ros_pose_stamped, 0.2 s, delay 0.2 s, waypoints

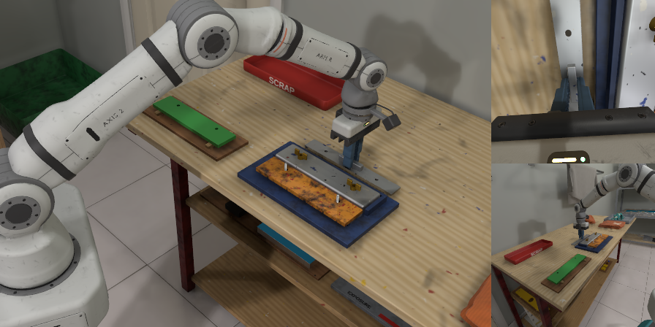R 740 60 783, 0 0 -100, -92 -39 0, 11. Base. Camera 139 -825 1586, 29 73 -62, 93 -37 1
pose: {position: {x: 0.7395, y: 0.0598, z: 0.7829}, orientation: {x: -0.833, y: 0.553, z: 0.000, w: 0.000}}
gripper: {position: 0.0113}
base: {forward: 0.0000, left: 0.0000, turn_left: 0.000}

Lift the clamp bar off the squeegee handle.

pose: {position: {x: 0.7391, y: 0.0590, z: 0.7794}, orientation: {x: -0.833, y: 0.553, z: 0.001, w: -0.002}}
gripper: {position: 0.0243}
base: {forward: -0.0004, left: 0.0000, turn_left: 0.000}
